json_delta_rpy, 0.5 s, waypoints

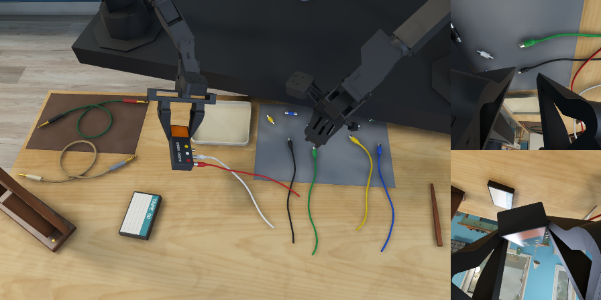R 410 -159 126, 73 9 -68, -47 79 -40, 43. L 300 129 88, -10 -29 -95, 96 -28 -2, 29. Camera 835 154 824, -50 -24 -83, -31 95 -8

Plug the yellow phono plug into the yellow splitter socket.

{"right": {"position": {"x": 0.1, "y": 0.0, "z": 0.0}, "rotation": {"roll": 0.0, "pitch": 0.0, "yaw": -0.1}, "grip": 0.60}, "left": {"position": {"x": -54.3, "y": 92.1, "z": -35.8}, "rotation": {"roll": 5.1, "pitch": 8.0, "yaw": -17.6}}}
